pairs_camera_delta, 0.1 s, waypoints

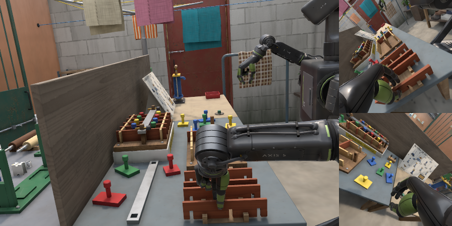R 407 -166 1449, 9 97 24, -96 3 27, 15, tips 15 32 124, 24 62 126, 6 62 126, -10 40 66, -22 39 60. L 124 214 681, 10 95 29, -7 30 -95, 15, tips 15 -31 124, 24 -62 126, 6 -62 125, -10 -40 66, -22 -39 59. Base. Camera 436, -9 -97 -24

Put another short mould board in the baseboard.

R: position x=+0 y=+0 z=+0 grip=+1 thumb thumb_x=+0 thumb_y=+0 thumb_z=+0 index index_x=+0 index_y=+0 index_z=+0 middle middle_x=+1 middle_y=+0 middle_z=+0 ring ring_x=+0 ring_y=+0 ring_z=+0 little little_x=+0 little_y=+0 little_z=+0 | L: position x=+0 y=+5 z=+1 rotation rx=-0.6 ry=-0.4 rz=-0.6 thumb thumb_x=+0 thumb_y=+1 thumb_z=+0 index index_x=+0 index_y=+1 index_z=+0 middle middle_x=+0 middle_y=+0 middle_z=+0 ring ring_x=+0 ring_y=-1 ring_z=+0 little little_x=+0 little_y=+0 little_z=+0 | base forward=+1 left=+0 turn_left=+0.0
